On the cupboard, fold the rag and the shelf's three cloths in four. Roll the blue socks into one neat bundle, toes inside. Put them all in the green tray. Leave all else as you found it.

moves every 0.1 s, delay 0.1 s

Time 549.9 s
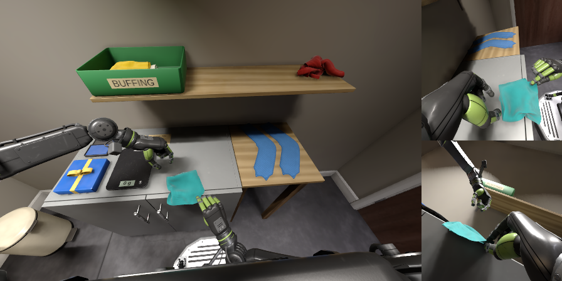C548 R489643301448531580483405526000t515539625i517554626m506543574r490541566l478539559e587624241 L455614323520595476416504446016t514475624i515431625m506457574r490460566l478461559e375558270

Rt500508499i501493498
Rt500506498i500493498r500500499
Rt500510496i501488496m500500498r500500498l501500499
Rt501515494i502483494m500500497r500500497l501500497
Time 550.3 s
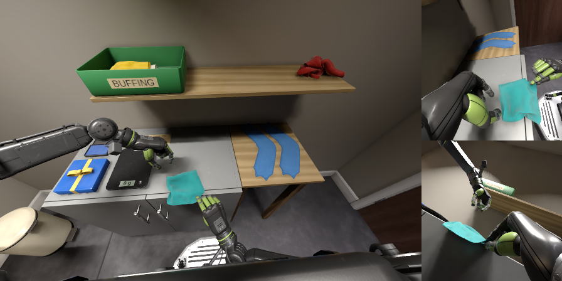C548 R489643301448531580483405526000t515540626i516555627m506543574r490541566l478539559e587624241 L455614323520595476416504446016t514475624i515431625m506457574r490460566l478461559e375558270

Ri503484494m500500497r500500497
Rm500500497r500500497l501500497
Rm500500497r500500497
Rm500500497r500500497l500501498
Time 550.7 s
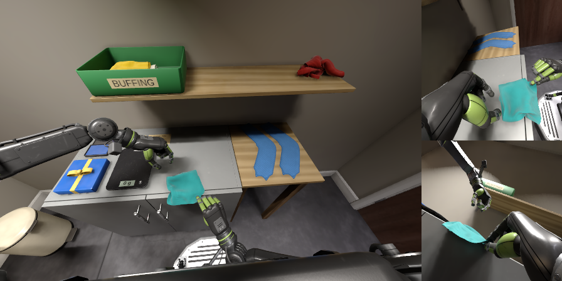C548 R489643301448531580483405526000t515539625i517554626m506543570r490540563l479539556e587624241 L455614323520595476416504446016t514475624i515431625m506457574r490460566l478461559e375558270

Rm500500497r500500497l500500498
Rm500500497l500500498
Rm500500497r500501497l500501498
Rm500500497
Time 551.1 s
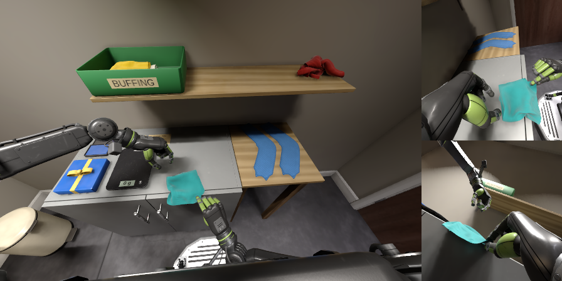C548 R489643301448531580483405526000t515539625i517554626m506544567r491540559l479539554e587624241 L455614323520595476416504446016t514475624i515431625m506457574r490460566l478461559e375558270

Rm500501498l500501499
Rm500501498r499501499l500501499
Rm500501499
Rr499501499l500501499
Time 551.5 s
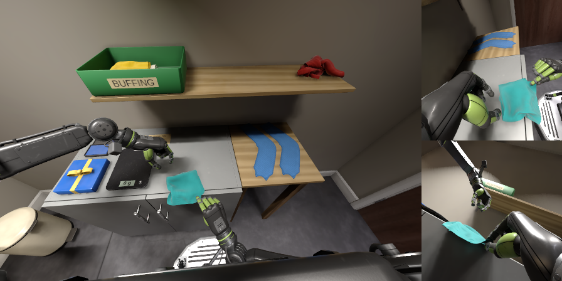C548 R489643301448531580483405526000t515539625i517554626m506544563r490541557l478541552e587624241 L455614323520595476416504446016t514475624i515431625m506457574r490460566l478461559e375558270

Rr500501499
hold
hold
hold
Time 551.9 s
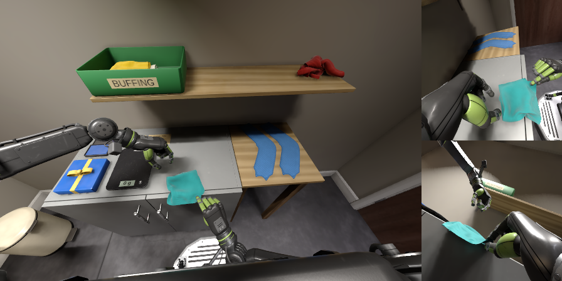C548 R489643301448531580483405526000t515539625i517554626m506545563r490542556l478542551e587624241 L455614323520595476416504446016t514475624i515431625m506457574r490460566l478461559e375558270

hold
hold
hold
hold
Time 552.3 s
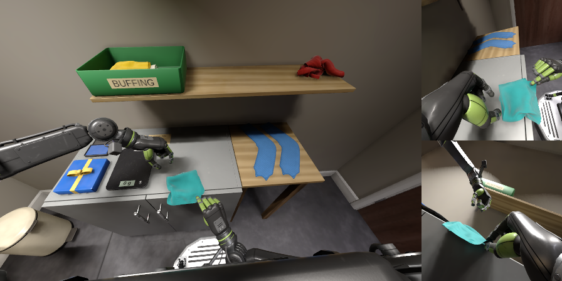C548 R489643301448531580483405526000t515539625i517554626m506545563r490543556l478542551e587624241 L455614323520595476416504446016t514475624i515431625m506457574r490460566l478461559e375558270

hold
hold
hold
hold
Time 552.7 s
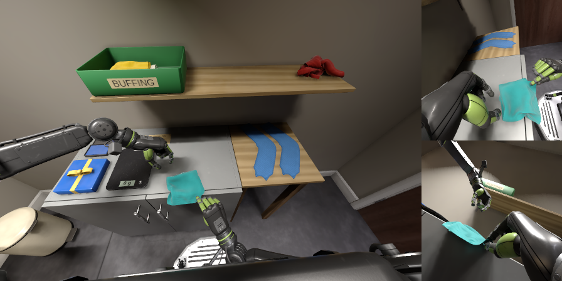C548 R489643301448531580483405526000t515539625i517554626m506545563r490543556l478542551e587624241 L455614323520595476416504446016t514475624i515431625m506457574r490460566l478461559e375558270

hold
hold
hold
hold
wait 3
